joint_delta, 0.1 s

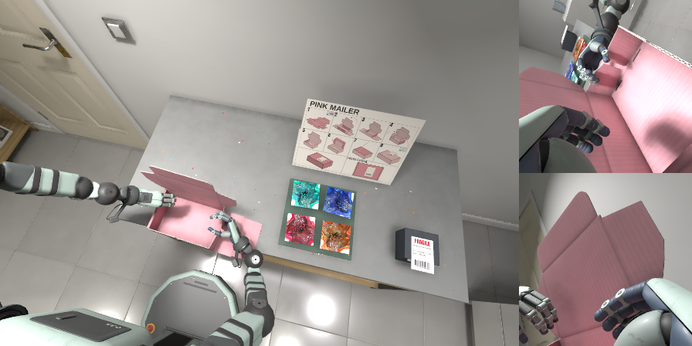R joints 30 30 81 49 -71 -43 -26, 437 -99 885, -2 100 -1, 91 2 42, 30, tips 12 18 104, 18 61 106, 3 60 105, -11 61 103. L joints 112 19 13 109 -22 7 -104, 464 97 913, 30 0 -95, -11 99 -3, 67, tips 12 0 105, 17 -79 105, 3 -79 105, -11 -80 103. Torso joints 830. Base. Camera 290 -317 1819, 38 10 -92, 25 -97 0

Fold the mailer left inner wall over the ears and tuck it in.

R494494509490504493507501t499498500i500500500m500501500r499499500 L501479533498546503620511t500506500i500495500m500495500r500495499 B500500500
